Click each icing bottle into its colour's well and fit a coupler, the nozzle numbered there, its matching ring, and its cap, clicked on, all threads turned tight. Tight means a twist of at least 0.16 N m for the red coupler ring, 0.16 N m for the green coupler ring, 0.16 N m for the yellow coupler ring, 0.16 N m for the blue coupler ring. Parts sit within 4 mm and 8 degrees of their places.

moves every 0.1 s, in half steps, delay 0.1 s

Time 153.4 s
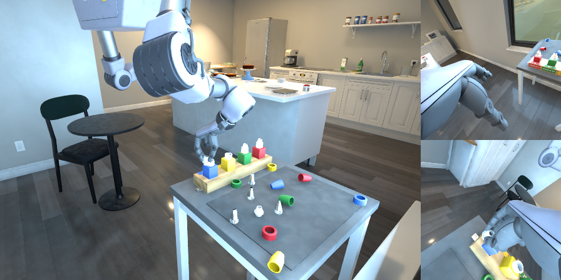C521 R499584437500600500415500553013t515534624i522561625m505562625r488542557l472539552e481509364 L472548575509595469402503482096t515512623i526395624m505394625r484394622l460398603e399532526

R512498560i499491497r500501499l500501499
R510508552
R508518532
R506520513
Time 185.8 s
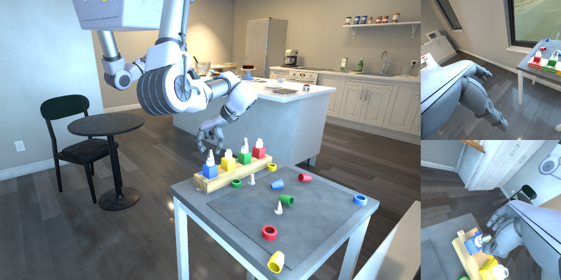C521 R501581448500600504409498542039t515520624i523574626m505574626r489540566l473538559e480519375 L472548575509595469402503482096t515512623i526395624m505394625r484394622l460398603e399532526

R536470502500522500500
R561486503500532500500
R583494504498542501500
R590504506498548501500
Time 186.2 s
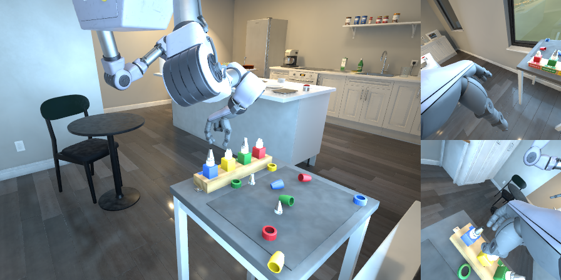C521 R513576448500600503421498561039t515520624i523574626m505574626r489540566l473538559e500508365 L472548575509595469402503482096t515512623i526395624m505394625r484394622l460398603e399532526

R587512507500550500500
R574528504500550500500
R567540503498548501500
R557558505498548501500
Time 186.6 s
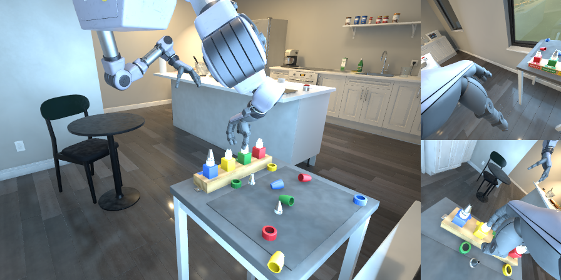C521 R529581449500600502447499585039t515520624i523574626m505574626r489540566l473538559e511502363 L472548575509595469402504482096t515512623i526395624m505394625r484394622l460398603e399532526

R553572505499550498500
R545582502499546498500
R539586500497540499500
R525572502498528501500
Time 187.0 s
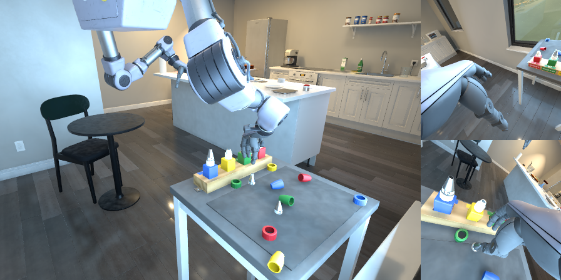C521 R539597450500600500478499597039t515520624i523574626m505574626r489540566l473538559e502513370 L472548575509595469402503482096t515512623i526395624m505394625r484394622l460398603e399532526

R512554501500518500500
R504528500
hold
R500502500499500498500
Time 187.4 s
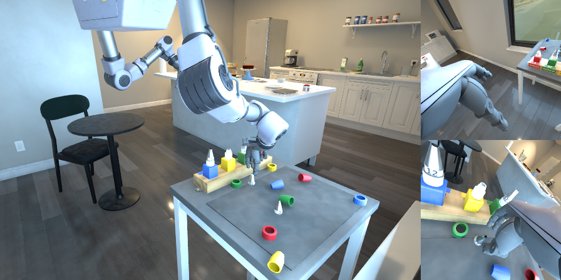C521 R541604450499600501486499599039t515520624i523574626m505574626r489540566l473538559e499518374 L472548575509595469402503482096t515512623i526395624m505394625r484394622l460398603e399532526

hold
hold
R500514500
R500528500
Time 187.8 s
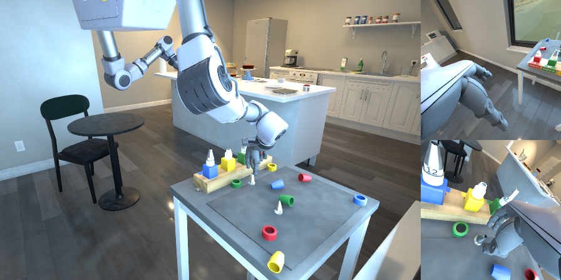C521 R541606450500600500486500599039t515520624i523574626m505574626r489540566l473538559e498518375 L472548575509595469402503482096t515512623i526395624m505394625r484394622l460398603e399532526

R500542500
R500548500501500502500
R500544500
R500534500
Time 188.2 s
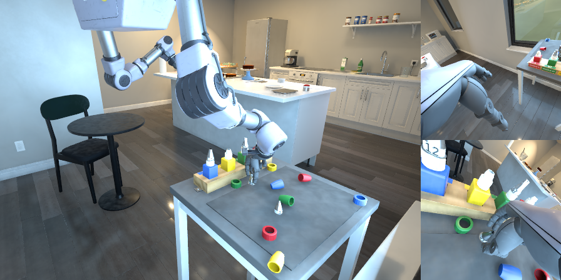C521 R541615450499600501486499599039t515520624i523574626m505574626r489540566l473538559e497523381 L472548575509595469402503482096t515512623i526395624m505394625r484394622l460398603e399532526

R500518500
hold
hold
R500500500t500501500i500498500m500498500
Rt500505500i499494500m500494500
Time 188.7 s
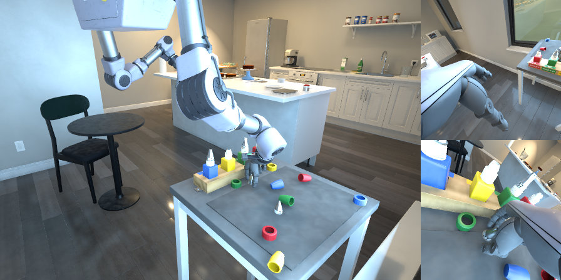C521 R541617450499600501486499599039t515520624i523573626m505573626r489540566l473538559e496524383 L472548575509595469402503482096t515512623i526395624m505394625r484394622l460398603e399532526

hold
Ri499494500m500494500
Rt500504500i499494500m500494500
Rt500504500i499494500m500494500
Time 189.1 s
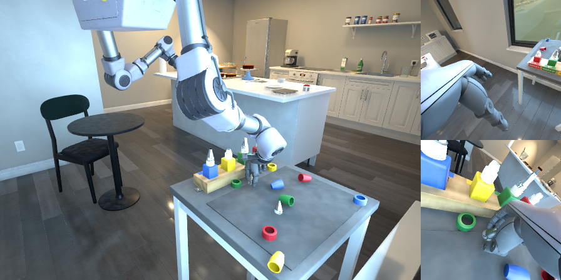C521 R541617450499600501486499599026t515525624i522566626m505566626r489540566l473538559e496524383 L472548575509595469402503482096t515512623i526395624m505394625r484394622l460398603e399532526

Rt500504500i499494500m500494500
Rt500504500i499494500m500494500
Rt501500500i499493500m500494500
Rt501504499i500497499m500498499
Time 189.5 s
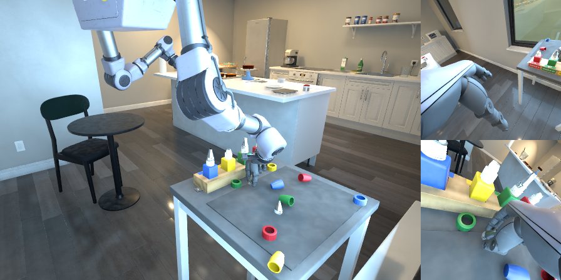C521 R541617450499600501486499599019t515526625i522560626m505560626r489540566l473538559e496524383 L472548575509595469402503482096t515512623i526395624m505394625r484394622l460398603e399532526

Rt501511497i500496497m500497497r500500498l500500498
Rt501518495i500495497m500496497r500500497
R500496500l500500497
R500478500t501514496i499492498m500493497r500500497
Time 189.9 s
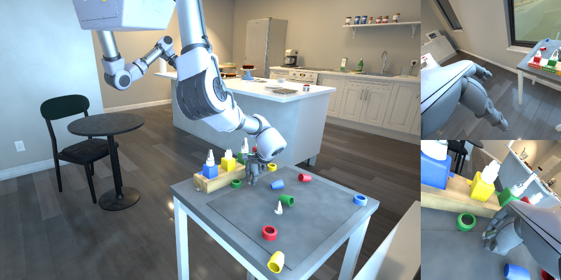C521 R541617450499600501486499599017t515529624i522561625m505561625r489540564l473538557e496524382 L472548575509595469402503482096t515512623i526395624m505394625r484394622l460398603e399532526

R498454501r500500497l500500498
R493426503t501513497l500500498
R484406509r500500497l500500498
R479398512
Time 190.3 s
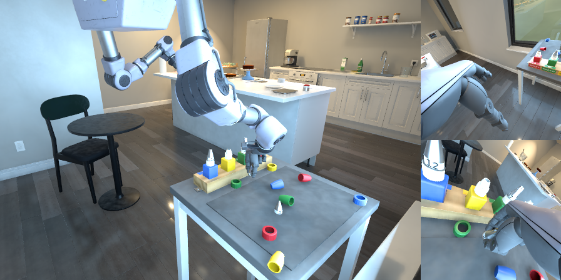C521 R539603451499600500486499599017t514529624i522560626m505561625r489540560l473538555e497517374 L472548575509595469402503482096t515512623i526395624m505394625r484394622l460398603e399532526

R475400513500500500500r500501497l500501498
R471416518
R463430521
R457452526500500500500t502514496r500501498l500501498
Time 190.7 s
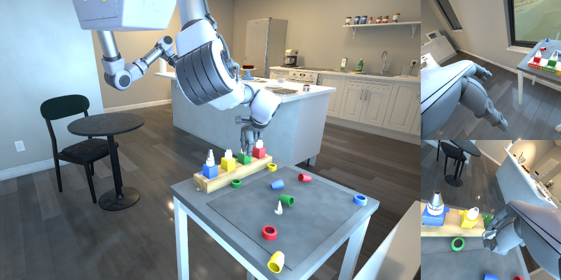C521 R533585454500600500486500599017t514529624i522560626m505561625r488541557l473539553e498510366 L472548575509595469402503482096t515512623i526395624m505394625r484394622l460398603e399532526

R450470529
R443490534
R443502534
R459514525
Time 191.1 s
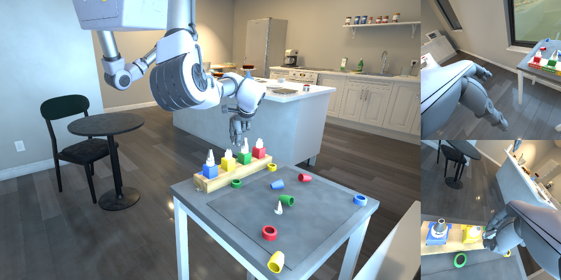C521 R522581461500600500486500599017t514529624i522560626m505561625r488542556l472539551e480518374 L472548575509595469402503482096t515512623i526395624m505394625r484394622l460398603e399532526

R479520512
R495516502
hold
hold
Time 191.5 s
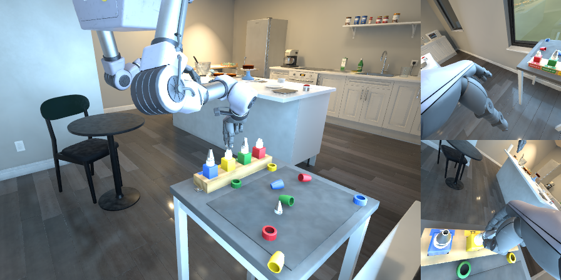C521 R519584463500600500486500599017t514529624i522560626m505561625r488542556l472539551e474521378 L472548575509595469402503482096t515512623i526395624m505394625r484394622l460398603e399532526

R500500500
R500502500502500499500
R498512501507500497500
R496522500514500496500
R496524500
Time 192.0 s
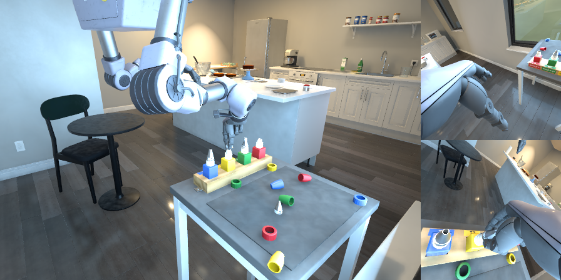C521 R518586463501600505486495599017t514529624i522560626m505561625r488542556l472539551e473520377 L472548575509595469402503482096t515512623i526395624m505394625r484394622l460398603e399532526

R498522501504500498500
R501518502
R500516500
R500512500
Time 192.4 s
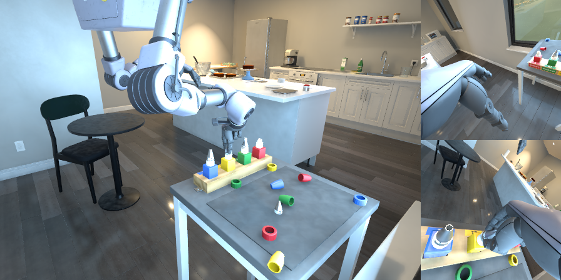C521 R518590463502600507485493599017t514529624i522560626m505561625r488542556l472539551e473520378 L472548575509595469402503482096t515512623i526395624m505394625r484394622l460398603e399532526

R500508500
R500504500
hold
hold
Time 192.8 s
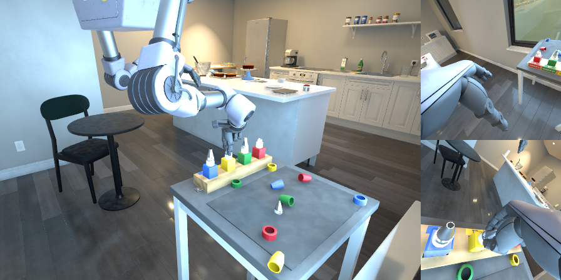C521 R518591463502600507485493599017t514529624i522560626m505561625r488542556l472539551e472521379 L472548575509595469402503482096t515512623i526395624m505394625r484394622l460398603e399532526

Rt502510498i500494498m500494498r500501500l500501500
Rt501503499i500498499m500498499r500501500
Rt500499500i500501500m500501500r500499500l500499500
Rr500499500l500499500
Ri500501500m500501500
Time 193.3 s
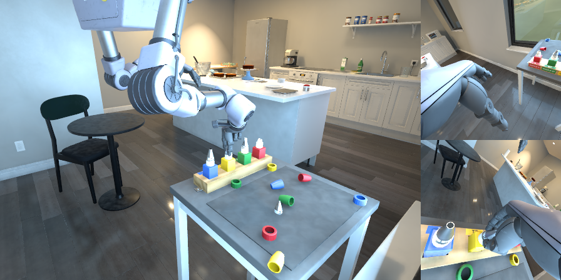C521 R518591463502600507485494599019t515527624i522561626m505562626r488542556l472539551e472521379 L472548575509595469402503482096t515512623i526395624m505394625r484394622l460398603e399532526

Rt500499500i500501500m500501500
Rt500497500i500503500m500503500
Rt500493500i501509500m500509500r500499503l500499502
Rt500491500i501512500m500511500r500499505l500499505
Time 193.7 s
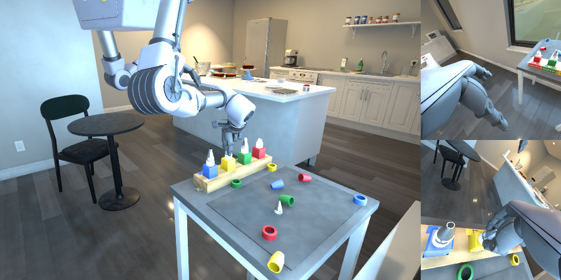C521 R518592463502600507485494599024t515525624i522564626m505564626r488542556l472539551e472521379 L472548575509595469402503482096t515512623i526395624m505394625r484394622l460398603e399532526

Rt500494500i501509500r500499505l500499506
Rt500498500r500499506l500499505
Rt500501500r500499505l500500504
Rr500500504l500500502
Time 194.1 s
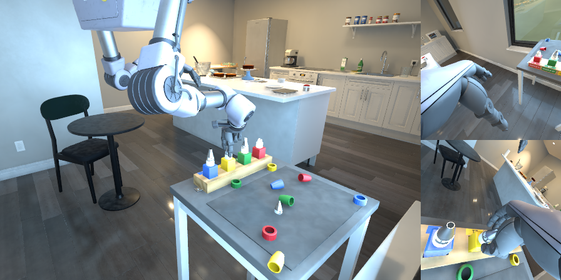C521 R518592463502600507485493599041t515519624i523574626m505574626r489540563l473538558e472521379 L472548575509595469402503482096t515512623i526395624m505394625r484394622l460398603e399532526

Rr500500502
R500496500
R500478500
R499458498
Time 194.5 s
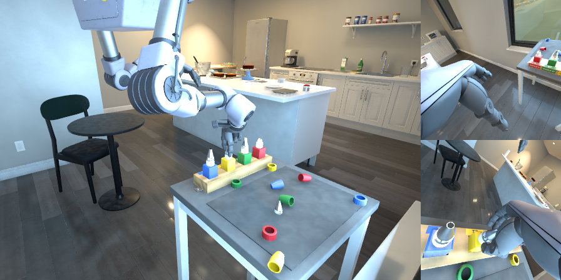C521 R518591463502600507486493599040t515520624i523574626m505574626r489540566l473538559e473520378 L472548575509595469402503482096t515512623i526395624m505394625r484394622l460398603e399532526

R498446496497492499500
R500442491493486499500
R512462477491482500500
R522486457491478500500
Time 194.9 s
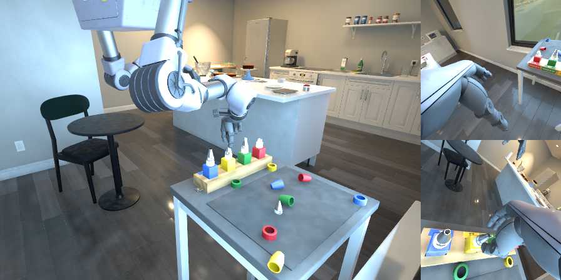C521 R518580462503600504479497598040t515520624i523574626m505574626r489540566l473538559e479517372 L472548575509595469402503482096t515512623i526395624m505394625r484394622l460398603e399532526

R539506434489468500500
R546516418487460501500
R556516409487456501500
R555514407488456503500
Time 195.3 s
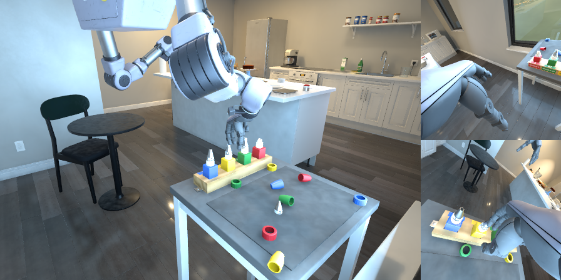C521 R526581447502600496456504589040t515520624i523574626m505574626r489540566l473538559e509499360 L472548575509595469402504482096t515512623i526395624m505394625r484394622l460398603e399532526

R559510408491458504500
R562508409495462504500
R563512410498466505500
R561520420500470504500
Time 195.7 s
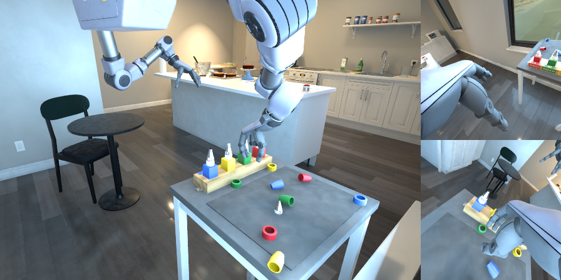C521 R539583427502600492431507572040t515520624i523574626m505574626r489540566l473538559e535478362 L472548575509595469402504482096t515512623i526395624m505394625r484394622l460398603e399532526

R554536430504472505500
R552552435506474504500
R543568445508480503500
R537574455509484500500
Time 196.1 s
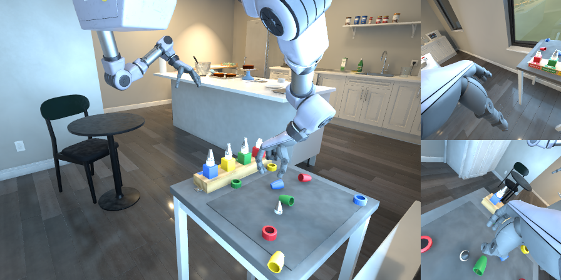C521 R551592412500600496419503558040t515520624i523574626m505574626r489540566l473538559e530489364 L472548575509595469402503482096t515512623i526395624m505394625r484394622l460398603e399532526

R523564472507488501500
R512548488
R504528498
hold
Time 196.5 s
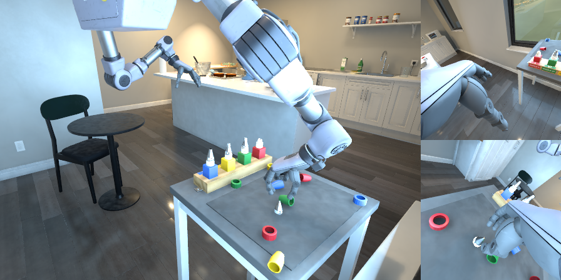C521 R555604408499600501415499553040t515520624i523574626m505574626r489540566l473538559e525503371 L472548575509595469402503482096t515512623i526395624m505394625r484394622l460398603e399532526

hold
hold
R500514500
R500530500
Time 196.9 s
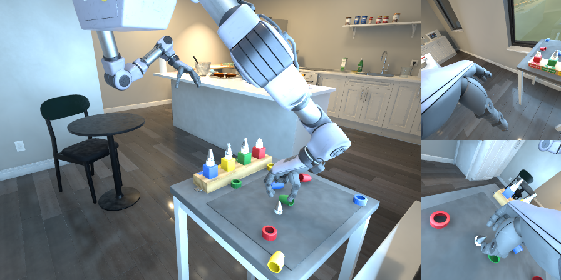C521 R555605407500600500415500553040t515520624i523574626m505574626r489540566l473538559e524504371 L472548575509595469402503482096t515512623i526395624m505394625r484394622l460398603e399532526

R498544501
R500550500
R498542501
R499532503
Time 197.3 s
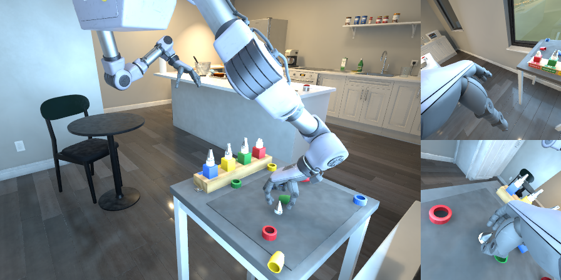C521 R555614407499600500415499553040t515520624i523574626m505574626r489540566l473538559e522513379 L472548575509595469402503482096t515512623i526395624m505394625r484394622l460398603e399532526

R500518500
hold
hold
hold
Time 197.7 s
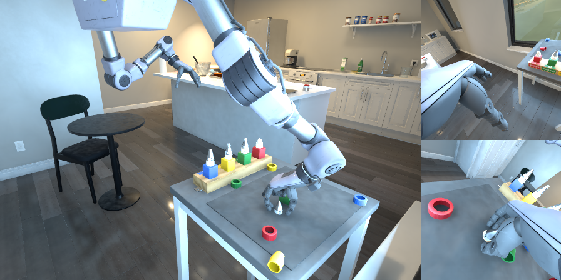C521 R555617408500600500415500553040t515520624i523574626m505574626r489540566l473538559e522514382 L472548575509595469402504482096t515512623i526395624m505394625r484394622l460398603e399532526

Rt500501500i500497499m500498499
Rt500504500i499494499m500494499
Rm500495500
Rt500504500i500496500m500496500
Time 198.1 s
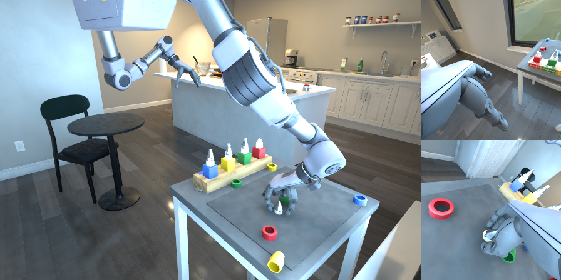C521 R555617407500600500415500553032t515523624i522569625m505570625r489540566l473538559e522514381 L472548575509595469402503482096t515512623i526395624m505394625r484394622l460398603e399532526

Rt500504500i500497500m500496500
Ri500497500m500495500
Rt500504500i500497500
Rt500504500i500497500m500496500
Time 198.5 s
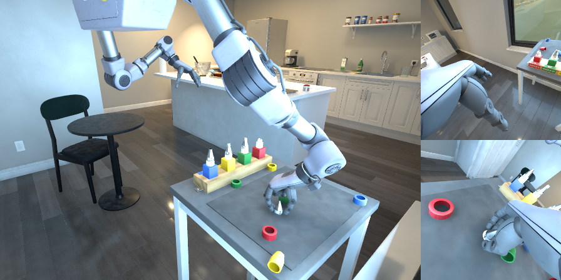C521 R555617407500600500415500553024t515526624i522566625m505565625r489540566l473538559e521514381 L472548575509595469402503482096t515512623i526395624m505394625r484394622l460398603e399532526

Rt500504500i500497500m500495500
Rt500504500i500497500m500495500
Rt500499500i500497500m500501500
Ri500496501
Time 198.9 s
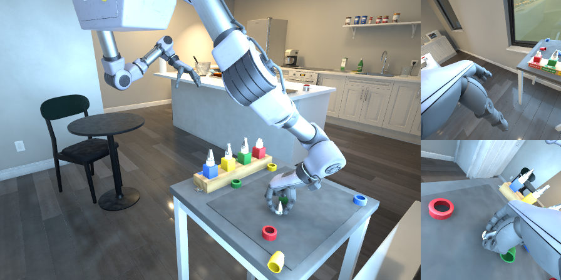C521 R555617407500600500415500553020t515528625i522563625m505563626r489540566l473538559e522514381 L472548575509595469402503482096t515512623i526395624m505394625r484394622l460398603e399532526

Ri500496500
Rt501505499i500500499m500497499
Rt501510498i500499499m500494499r500500498l500500499
Rt501509498r500500497l500500497
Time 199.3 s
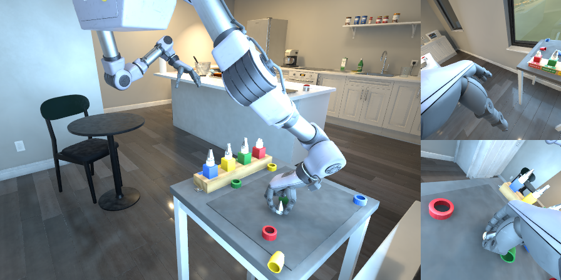C521 R555617407500600500415500553018t515529624i522561625m505563625r489540565l473538559e522514381 L472548575509595469402503482096t515512623i526395624m505394625r484394622l460398603e399532526

R500498500t500506499
R501482502t500507499i500497499m500494498r500500497
R500466504t500508498i500496498m500494497r500500497l500500498
R501456522t500510497m500493497l500500498
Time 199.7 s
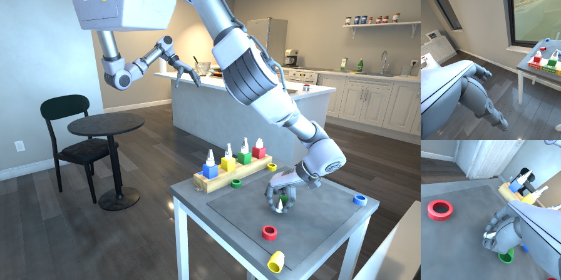C521 R555613408500600500415500553017t515529624i522560625m505562626r489540561l473538556e522512378 L472548575509595469402503482096t515512623i526395624m505394625r484394622l460398603e399532526

R501456546t500511497i500496499m500493497r500500497l500500498
R500458574l500501498
R499458595m500492497r500501497l500501498
R498460608t501512497l500501498
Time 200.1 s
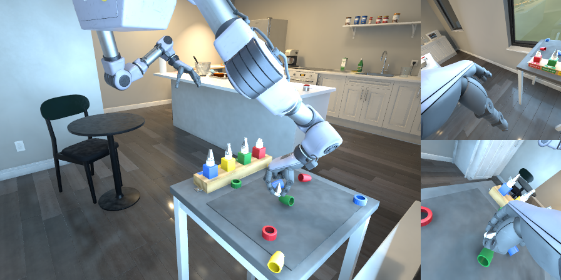C521 R555604422500600500415500553017t515530624i522560625m505562626r489540558l473539553e523510377 L472548575509595469402503482096t515512623i526395624m505394625r484394622l460398603e399532526

R499462610l500501498
R501462609r500501499
R500462607l500501499
R498464608t500513497i500496499r500501499
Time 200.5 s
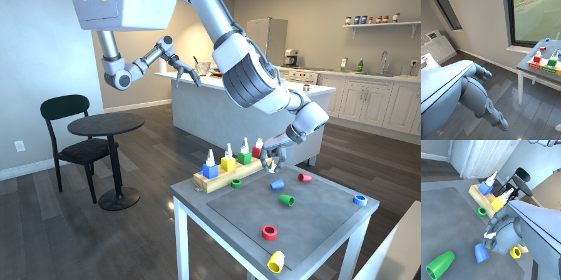C521 R555596445500600500415500553016t515530624i522560625m505562626r488542556l472540551e521518387 L472548575509595469402503482096t515512623i526395624m505394625r484394622l460398603e399532526

R498464608r500501499
R499462610502500499500m500491496
R499462610
R498464608t501513496i500495498m500490496
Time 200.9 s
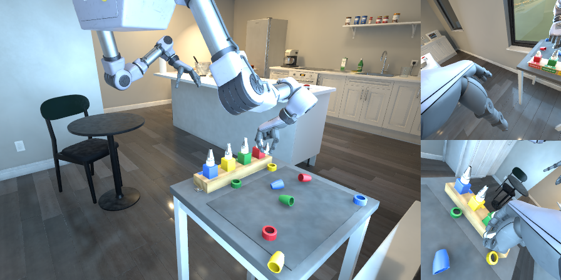C521 R555588468500600500415500553016t514530625i522560625m505563626r488543556l472540551e519527404 L472548575509595469402503482096t515512623i526395624m505394625r484394622l460398603e399532526

R499466606t501514496
R500472592
R500482572
R499498547
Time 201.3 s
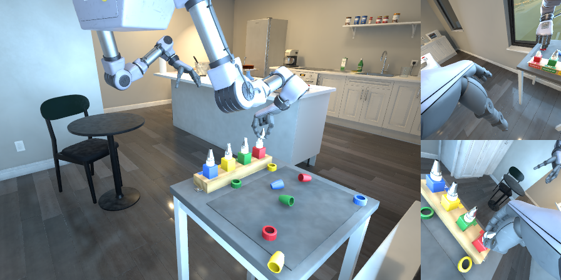C521 R554582487500600500415500553016t514530624i522560624m505563626r488543556l472540551e518531424 L472548575509595470402503482096t515512623i526395624m505394625r484394622l460398603e399532526

R499510522
R501512506
hold
R500500500
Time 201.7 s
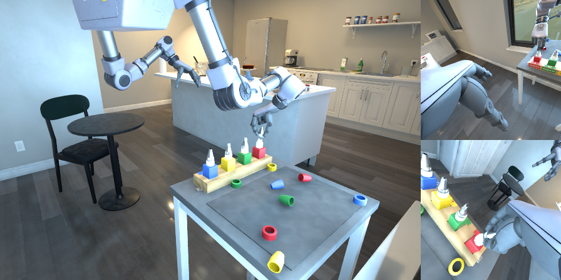C521 R555584490500600500415500553016t514530624i522560624m505563626r488543556l472540551e517531428 L472548575509595469402503482096t515512623i526395624m505394625r484394622l460398603e399532526

hold
R497502499
R496510500498500501500
R494518501496500502500
R496516500i500496499m500489495
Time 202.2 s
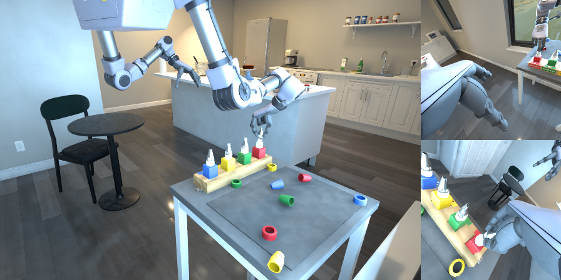C521 R554586490499600499415500553016t514530624i522560624m505563626r488543556l472540551e516531429 L472548575509595469402503482096t515512623i526395624m505394625r484394622l460398603e399532526

R499510498
R502512499
R500518500
R500518500
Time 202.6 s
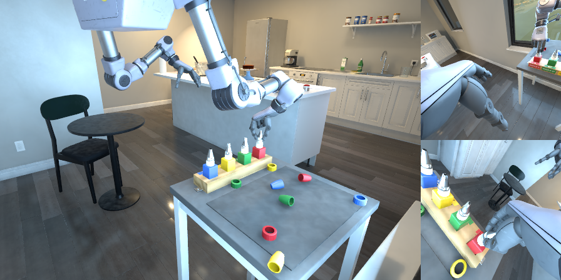C521 R554589490499600499415500553016t514530624i522560625m505563626r488543556l472540551e516531430 L472548575509595469402503482096t515512623i526395624m505394625r484394622l460398603e399532526

R500516500
R500512500
R500508500
R500504500
